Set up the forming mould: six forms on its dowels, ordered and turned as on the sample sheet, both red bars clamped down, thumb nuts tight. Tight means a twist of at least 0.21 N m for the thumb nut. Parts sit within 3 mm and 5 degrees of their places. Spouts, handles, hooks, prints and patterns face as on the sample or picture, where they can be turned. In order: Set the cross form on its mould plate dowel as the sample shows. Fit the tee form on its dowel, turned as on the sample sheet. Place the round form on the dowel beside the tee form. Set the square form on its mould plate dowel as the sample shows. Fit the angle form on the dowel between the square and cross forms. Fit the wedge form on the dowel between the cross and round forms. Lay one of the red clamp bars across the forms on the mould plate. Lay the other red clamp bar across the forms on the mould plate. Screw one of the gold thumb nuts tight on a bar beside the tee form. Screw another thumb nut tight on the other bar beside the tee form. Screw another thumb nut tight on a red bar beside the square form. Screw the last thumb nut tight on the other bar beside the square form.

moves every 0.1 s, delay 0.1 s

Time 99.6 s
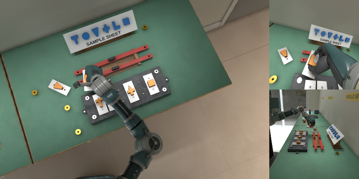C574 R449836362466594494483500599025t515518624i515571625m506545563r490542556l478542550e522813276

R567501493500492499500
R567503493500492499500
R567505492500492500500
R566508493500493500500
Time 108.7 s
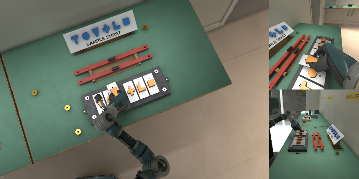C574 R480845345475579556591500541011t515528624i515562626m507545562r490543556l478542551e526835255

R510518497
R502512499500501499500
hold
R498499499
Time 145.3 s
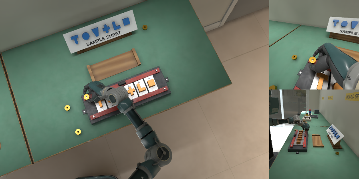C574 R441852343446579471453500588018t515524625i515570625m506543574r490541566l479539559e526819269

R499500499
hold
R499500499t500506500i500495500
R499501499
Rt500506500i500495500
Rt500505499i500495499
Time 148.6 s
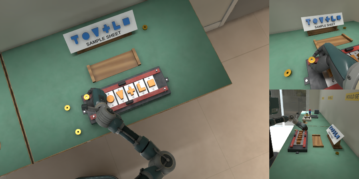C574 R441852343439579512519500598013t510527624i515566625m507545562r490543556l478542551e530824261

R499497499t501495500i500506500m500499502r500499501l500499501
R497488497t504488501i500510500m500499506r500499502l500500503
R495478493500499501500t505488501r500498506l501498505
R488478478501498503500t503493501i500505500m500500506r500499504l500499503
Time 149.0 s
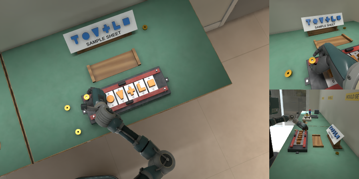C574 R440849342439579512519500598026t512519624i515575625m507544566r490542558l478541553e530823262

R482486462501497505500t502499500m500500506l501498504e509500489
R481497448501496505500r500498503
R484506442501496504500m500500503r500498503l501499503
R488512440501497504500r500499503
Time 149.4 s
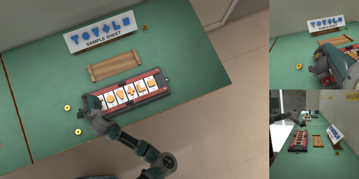C574 R434845326434575510515500599031t515515624i515578625m507544573r490540563l479539558e534825255

R490515442500498504500
R492517450500498503500r500501501e510507472
R494518460r500501501
R496519475r500501501
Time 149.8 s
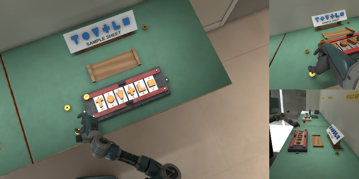C574 R431849306430571509513500599030t515515624i515578625m507544574r490539565l479539559e537828246

R497518487500499500500
R498512495
hold
hold
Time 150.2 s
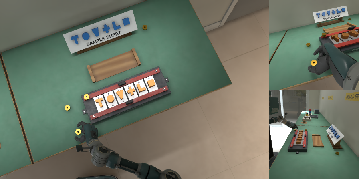C574 R430856299430571508511500599030t515515624i515578625m507544574r490540566l479539559e538831240

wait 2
R499500500e502495498
Re502493498
R499501499e501492496
Re500491494
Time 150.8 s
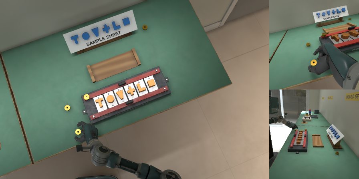C574 R430856299430571508511500599030t515515624i515578625m507544574r490540566l479539559e538830240

Re500488493
Re499487493
R500501500500500500500e499486493
Re498485492
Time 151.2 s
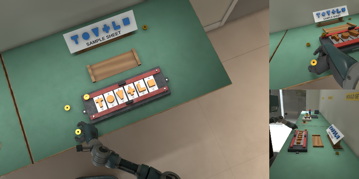C574 R430856299430571508511500599030t515515624i515578625m507544574r490540566l479539559e537826238

Re498484492
R499500499e497484493
Re497485493
Re496485493
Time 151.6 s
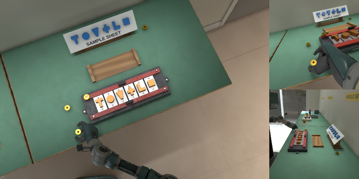C574 R430856299430571508511500599030t515515624i515578625m507544574r490540566l479539559e536820235

Re496485493
Re496486494
R499499500e497488495
Re497489496
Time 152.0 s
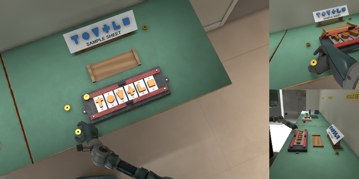C574 R430857299430571508511500599030t515515624i515578625m507544574r490540566l479539559e534814232

Re498491497
R499499499e499493497
Re500496498
hold
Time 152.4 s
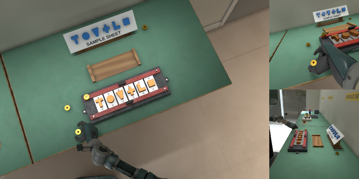C574 R430856299430571508511500599030t515515624i515578625m507544574r490540566l479539559e533810231

hold
R499503499500496500500t500503500i500497500
R499507500500493500500t500505500i500495500
R499512501500494500500i500495500
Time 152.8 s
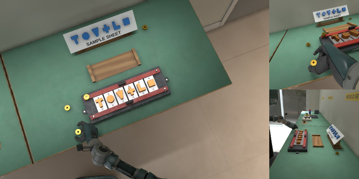C574 R430857299430571506509500600030t515516624i515577625m507544574r490540566l479539559e533810231

R499514499500496500500t500504500i500495500
R499512499t500504500i500495500
R499509499i500495500
R499505499t500504500i500495500
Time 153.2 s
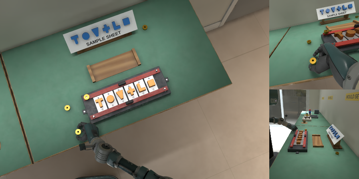C574 R430863299429571502503500600020t515522624i515570625m507544574r490540566l479539559e532810233

R499502499t500504500i500495500
Rt500504500i500495500
Rt500504500i500494500
Rt500502499i500497499
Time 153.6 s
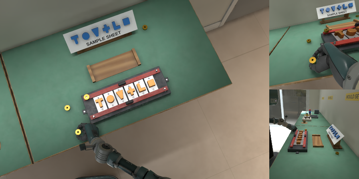C574 R430864299429571502503500600014t515525624i515565626m507544574r490540566l479539559e532810233

Rt500506499i501494498m500500499r500500499l500501499
Rt501511497i502490496m500500497r500500497l501500497
Rt501512497i502490497l501500497
R499498499t501512497i501490497m500500497r500500497l501500497
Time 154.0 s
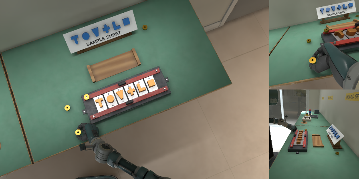C574 R430864299429571502503500600013t515526624i516563625m507544572r490540564l479539557e532810233

R500488499m500500497r500500497l501500497
R503477502m500500497
R511465509501502500500i502489497m500500497r500500497l500500498e516477511
R521460517500503500500e521469513
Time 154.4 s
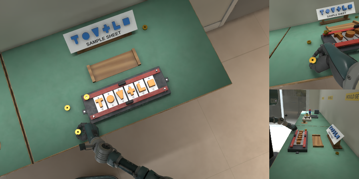C574 R431858300429571502503500600012t515526624i515563625m507544568r490540560l480539554e536806235

R530461525500504500500m500500497r500501497l500501498e523465511
R535468529500505500500e521466508
R534481529500505500500m500500497l500501499
R529495525500504500500r499501499l500501499
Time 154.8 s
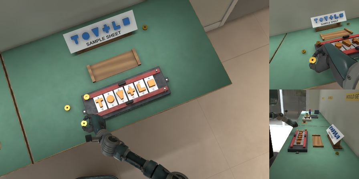C574 R442845309430571506509500600012t515527624i516564625m507544565r490541558l479540552e542795238

R518508515
R508514506501501500500
R501512500m500501499r500502499l500501499
R499504499500501500500
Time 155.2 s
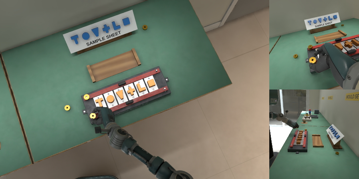C574 R451846317430571509512500599012t515527624i516564625m507544564r490541557l479541551e544792239

hold
hold
R499500499
R499502501
R499503502
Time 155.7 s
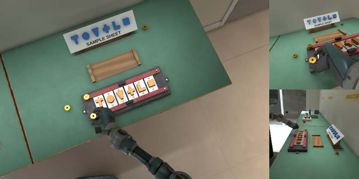C574 R451848317430571509513500599013t515527624i516564625m507545563r490543556l478542550e543793238

R499504501
R499504499
R499504499
R499504499
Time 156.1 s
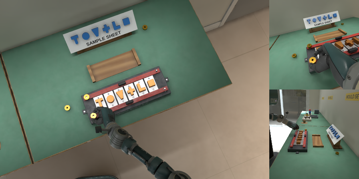C574 R451849318430571509513500599013t515527624i516564625m507545563r490543556l478542550e543794238

R499504499
R499504499
R499504499
R499505499
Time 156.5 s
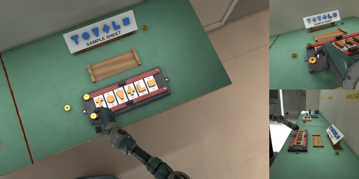C574 R451851318430571509513500599013t515526624i516563625m507545563r490543556l478542550e542795238

R499499499
hold
hold
hold
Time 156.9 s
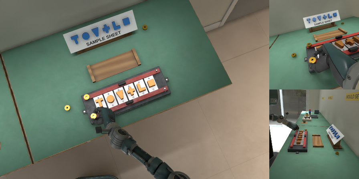C574 R451851318430571509513500599013t516526624i516563625m507545563r490543556l478542550e542795238

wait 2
R499499499t500506499i500495499
R501499499t501500500i500499500
R509498497t500499500i500501500
R518498496t500498500i500501500
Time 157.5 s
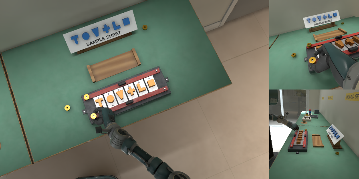C574 R451851318430571509513500599015t516525624i515564626m507545563r490543556l478542550e542795238

R516498504i500502500
R504498514i500504500m500499503r500498502l500499502
R477499516i500504500m500498507r500499504l500499503
R456500508m500498507r500497504l501498506
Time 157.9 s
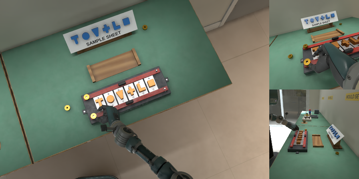C574 R454850321430571509513500599022t511519624i515568625m507544566r490542558l478541552e543793240

R457500484m499500506r500499505
R476500468t509512500r500499504l501499504e498513482
R516501466t503504500r500501503e519487472
R542499483t500501500m500500502r500500502l500500502e526471477
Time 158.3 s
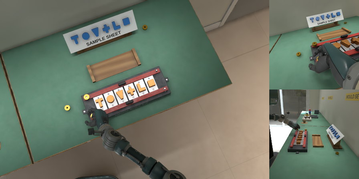C574 R445850312430571509513500599017t516524624i516569625m506544572r490540563l479539558e541797236

R539500512t499499500i499501500r500500502e516474499
R526506535i497496499e502486519
R491504532i497496499e486508527
R459499516i499499499m500500501e476525523
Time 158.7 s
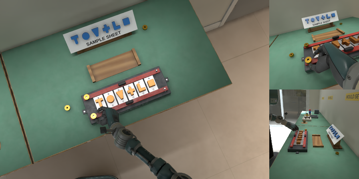C574 R456851320430570509513500599018t515524624i516570626m506543573r490540565l479539559e545791237

R457498486i499500500r500500501e483525501
R474499468t509511500e497515481
R514501467t503505500e517490471
R542499483t501501500l500500501e526472476
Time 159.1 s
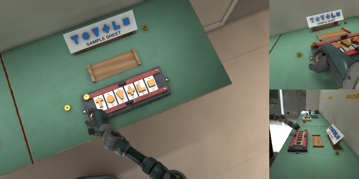C574 R443851313430571509513500599018t515523624i515570626m506543574r490540566l479539559e539799239

R540499513t499500500e517474499
R525504534i498493499e502486519
R489504532i498496499e485509527
R458499516i499499499e476524523
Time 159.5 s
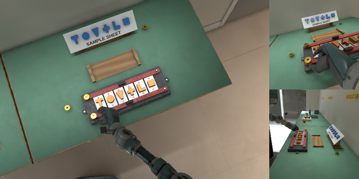C574 R456851320430571509513500599018t515524624i516570626m506543574r490540566l478539560e545791237

R457499485i499500500e484524502
R474500467t510511500e497516481
R514501467i500501500e517491470
R542500483t501501500e526472476
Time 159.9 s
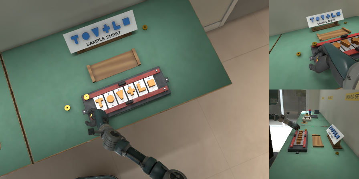C574 R445851312430571509513500599018t516524624i516570625m506543574r490540566l478539560e541797236

R540500513e516474499
R526505535t499499500e502486519
R490503532i497496499e486508527
R458499516i499499500e476524523
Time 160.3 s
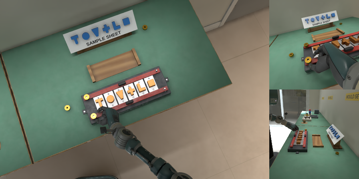C574 R456851320430571509513500599018t515523624i516570625m506543574r490540566l478539560e545791238

R457499485t504504500e484524502
R474501468t507511500
R515501467
R542499483t500501500
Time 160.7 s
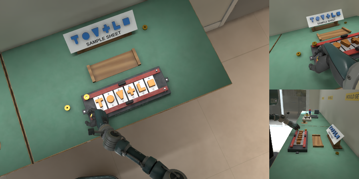C574 R445851312430571509513500599017t516524624i516570625m506543574r490540566l478539560e541797237

R540500513i499501500
R527505536i497496499
R492503532i497496499e486506527
R459499516i499499500e477522524
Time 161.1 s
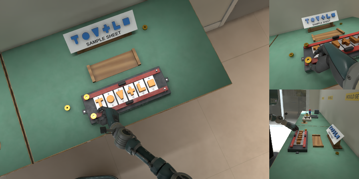C574 R455851321430571509513500599021t512521624i516570625m506543574r490540566l478539560e543792240

R456499486i499500500e484523503
R474499468t510511500e497515482
R514500467t503505500e517491471
R542499483t500501500e526472476
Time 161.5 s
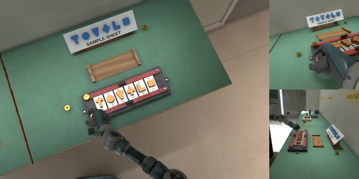C574 R445851312430571509513500599017t516524624i515570625m506543574r490540566l478539560e542797237

R539500513e516474499
R526504534i497493499e502486518
R489504532i498496499e485509527
R458499516i500499500e476524523
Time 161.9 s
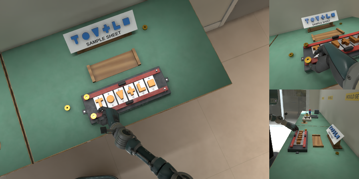C574 R455851321430571509513500599020t511521624i515570625m506543574r490540566l478539560e543792241

R457499485e484523502
R474500467t510511500e497516482
R514500467e517491471
R542499483t501501500e525473476
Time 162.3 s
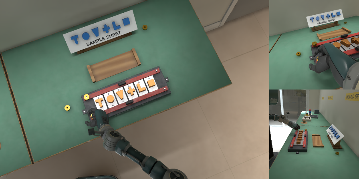C574 R443851313430571509513501599018t515524624i515570625m506543574r490540566l478539560e540798240

R540500513i499500500e516474498
R526506535t499499500i497497499e501487519
R491506533i497500500e485509527
R459501517i498502500e476524523
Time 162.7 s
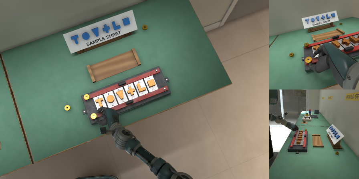C574 R456851319430571509513500599017t515524624i516569625m506543574r490540566l478539560e545790238

R457498486e484523503
R475500468t507512500e497514483
R515500467t502505500e517490471
R542499483t500501500e525473476
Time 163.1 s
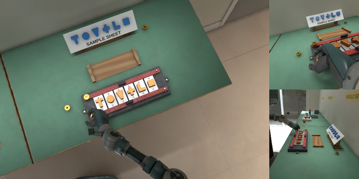C574 R443851313430571509513501599018t515524624i515570625m506543574r490540566l478539560e539798241

R540500513e516475498
R526505535e502487518
R490504532i497496499e486508527
R458499516i499499500e477523524
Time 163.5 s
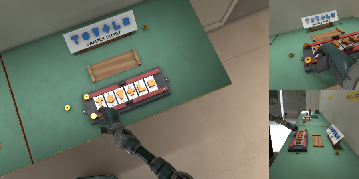C574 R456852320430571509513500599018t515524624i515570625m506543574r490540566l478539560e545790238

R457499485e484523503
R474500468t509511500i500501500e497515482
R514500467t503505500e516491471
R542499481t501501500e525473474
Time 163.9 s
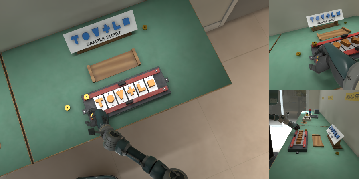C574 R445851312430571509513500599017t515524624i515570625m506543574r490540566l478539560e542796238

R540500503e518475491
R530505518i497493499e507485505
R512504514i497492499e501495508
R500499508i499498500e499499505
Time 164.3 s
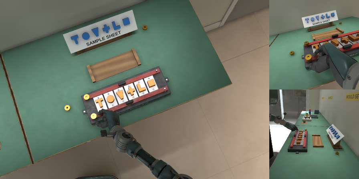C574 R457852316430570509513500599018t515524624i515570625m506543574r490540566l478539560e546789237

Re500499501
Ri500501500
R499499500
R500500508
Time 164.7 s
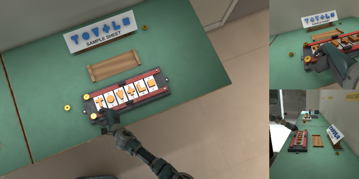C574 R456851316430571509513500599018t515524624i515570625m506543574r490540566l478539560e546789237

R495499516
R475499517
R457499508e479523519
R457500484e485523503
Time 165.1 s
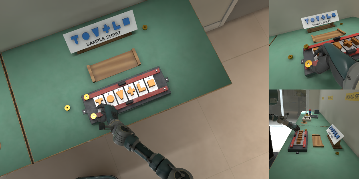C574 R453851321430571509513501599026t507516624i515570625m506543574r490540566l478539560e543791242

R476501469t509511500e498514483
R515501467t502504500e517491470
R542500482t500501500e525474475
R539500512e516475497
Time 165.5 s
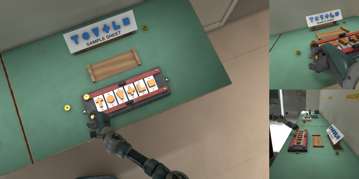C574 R449850312429570509512500599021t516524624i518577627m506543574r490540566l478539560e544793237

R524503534i497492499e501487518
R488503532i497495499e486508527
R458499518i499499500e477522525
R459498497e483521510
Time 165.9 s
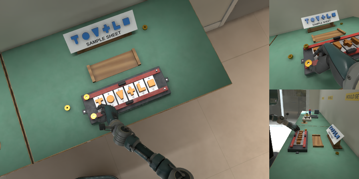C574 R451852321430571509513501599028t503514624i515569625m506543574r490540566l478539560e542793244

R475498487t513512501e493513495
R505502486t506507500e508498485
R524502490501499500500t501501500e515485486
R521501496500492500500
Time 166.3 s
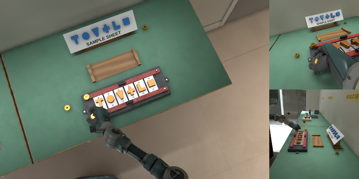C574 R448852318430571509512500599017t516524625i515570626m506543574r490540566l478539560e542794241

R507500499500485500500t499499500
R498499503500482500500
R497499502500483500500
R500498501500487500500
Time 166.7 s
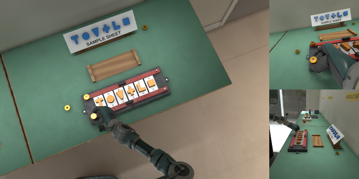C574 R450852318429570493490500599018t515524625i515570626m506543574r490540566l478539560e544782251

R501499499500493500500
hold
hold
hold
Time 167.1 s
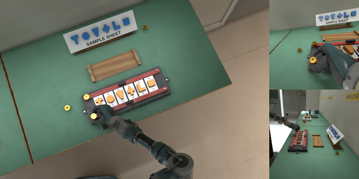C574 R451852317430570488484500599018t515524625i515570626m506543574r490540566l478539560e543777255

R499500498500505500500
R501500497500510500500
R502501495500512499500
R501499497501512500500
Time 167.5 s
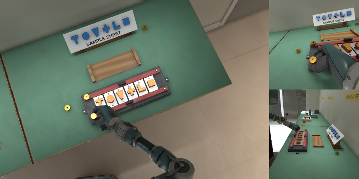C574 R451852317429570494493501600018t515524625i515570626m506543574r490540566l478539560e544782250

R499500499501508500500e498520482
hold
R499499500
hold
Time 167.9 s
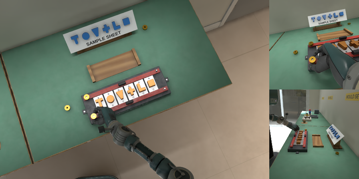C574 R451852317429571501502500600018t515524625i515570626m506543574r490540566l478539560e544790242

Rt500503500i500496500
R499501498t500506500i501494500
R498502499i501494500
Rt500505500i500499500
